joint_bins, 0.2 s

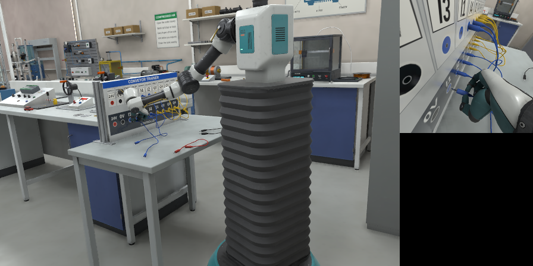R joints 17 41 49 -2 -89 150, 286 -718 864, 14 -42 -90, -95 -32 0, 1, tips 19 35 106, 18 57 108, 6 45 62, -10 43 56, -22 42 51. Torso joints 432. Base. Camera 1029 1052 1256, -54 -81 -25, -82 56 -6

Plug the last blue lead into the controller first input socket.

128 128 128 128 128 128 0 128 128 128 128 128 128 128 128 128 128 128 128 128 128 128 128 128 128 128
